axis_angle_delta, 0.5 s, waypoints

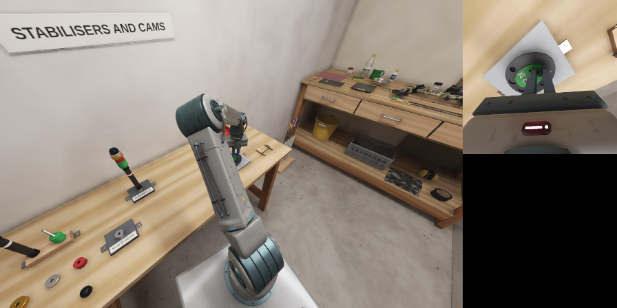R 530 -234 53, 0 2 -100, -35 -94 -2, 12. Base. Camera -5 108 645, 63 -37 -68, -51 -86 0

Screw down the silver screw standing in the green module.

position: 0.0 -0.2 -0.1; rotation: -0.01 -0.01 1.00 40.0
base: 0.0 0.0 0.0
